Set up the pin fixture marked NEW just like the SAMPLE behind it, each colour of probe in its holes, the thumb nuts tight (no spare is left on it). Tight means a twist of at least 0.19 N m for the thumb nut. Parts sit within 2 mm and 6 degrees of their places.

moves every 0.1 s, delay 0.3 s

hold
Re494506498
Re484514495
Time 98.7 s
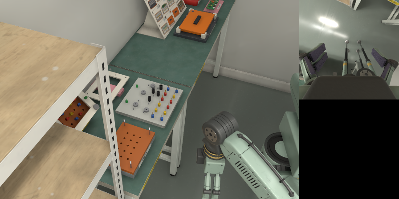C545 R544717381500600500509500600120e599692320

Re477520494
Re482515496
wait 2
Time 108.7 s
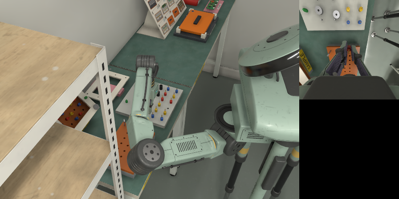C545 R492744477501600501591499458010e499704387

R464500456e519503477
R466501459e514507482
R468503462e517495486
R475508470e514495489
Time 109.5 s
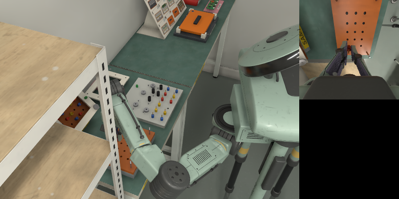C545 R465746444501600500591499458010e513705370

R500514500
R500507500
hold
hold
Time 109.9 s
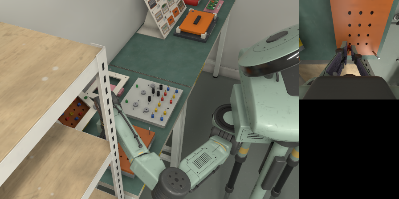C545 R462756441500600500591500458010e513709368

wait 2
R501501500
R502502499
R502503498
R501503499
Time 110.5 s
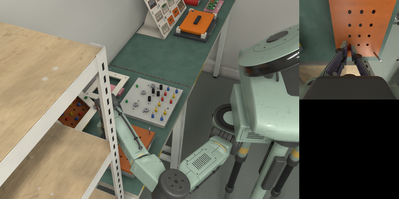C545 R462757441500600500591500458010e513710368

R500504500
R500505500
R500505500
R500505500
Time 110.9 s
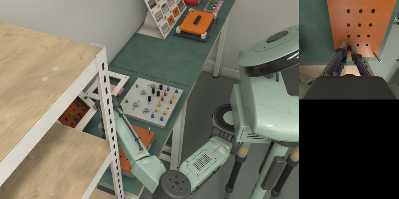C545 R463758441500600500591500458010e514711367

R500505500
R500505500
hold
R500502500
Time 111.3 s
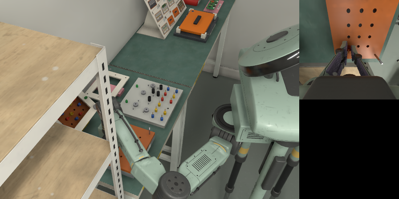C545 R463761441500600500591500458010e514712367

hold
R500500500
hold
R500500500500500500511
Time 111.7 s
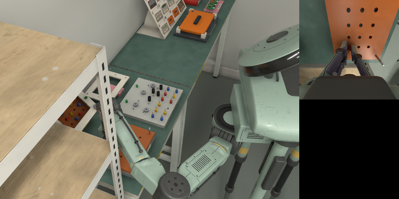C545 R463762441500600500591500458010e514712367

hold
hold
hold
hold
hold
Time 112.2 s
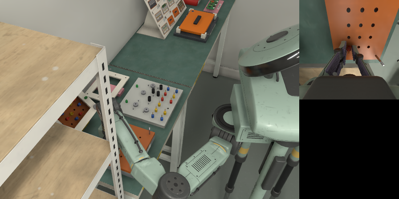C545 R463762441500600500591500458021e514712367

R500496500
R500490500
R500480501e502488502
R501469502e502482504
R507468511e499481507
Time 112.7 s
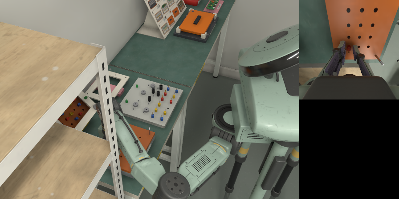C545 R463760441500600500591500458021e514712367

R517477524e494484511
R525489535e490487515
R529495542e487488518
R530499544e485489520
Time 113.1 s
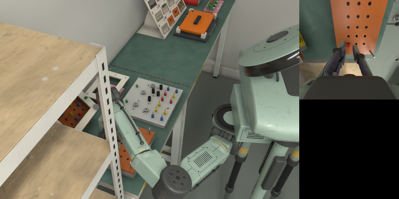C545 R466748445500600500591500459021e513705370

R530500543e484489523
R531500545e484488526
R529500543e484488528
R530500544e478498531
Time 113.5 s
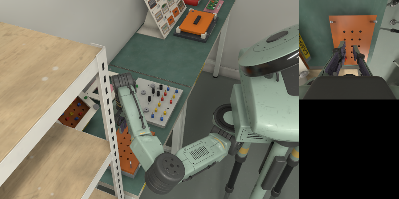C545 R479747463500600500591500458021e507699379

R530500543e474506535
R529502542e478501537
R527503540e482497537
R523509534e481509534
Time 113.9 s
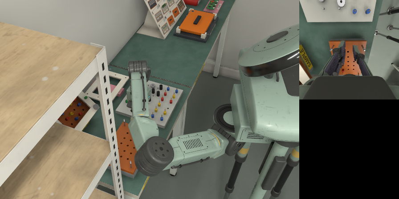C545 R491747481500600500591500458021e499697392

R516519524e483518525
R510527515
R505529507
R502524502
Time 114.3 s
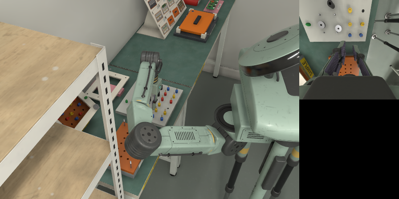C545 R501751495500600500591500458021e491700406

R500518500
R500510500
hold
hold
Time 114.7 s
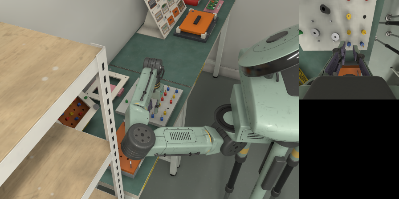C545 R502762497500600500591500458021e489705408

hold
hold
R500500500
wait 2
R500506500
R500512500
R500514500
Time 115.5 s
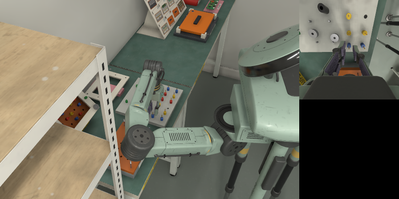C545 R502763497500600500591500458021e489706408

R501511500
R501506500
hold
hold
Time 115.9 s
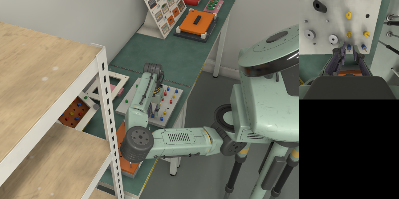C545 R502767497500600500591500458021e488708408

R500500500500500500479
hold
hold
hold
hold
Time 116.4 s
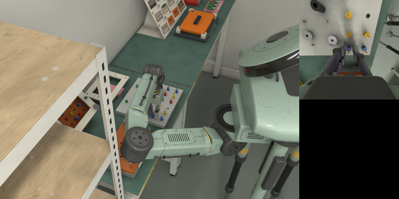C545 R503768497500600500591500458015e488708408

hold
hold
hold
hold
